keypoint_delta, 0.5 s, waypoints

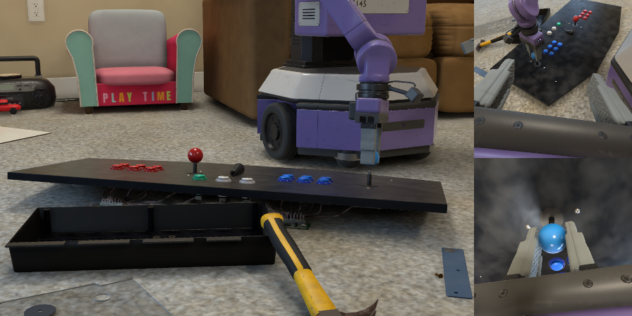R 274 280 1257, -4 99 -13, -41 -13 -90, 33. L 566 50 1472, -89 32 -33, -22 33 92, 94. Camera 389, 0 22 98, 100 1 0

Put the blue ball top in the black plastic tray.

R404463466501496448481490488 L500500500500499500500499500
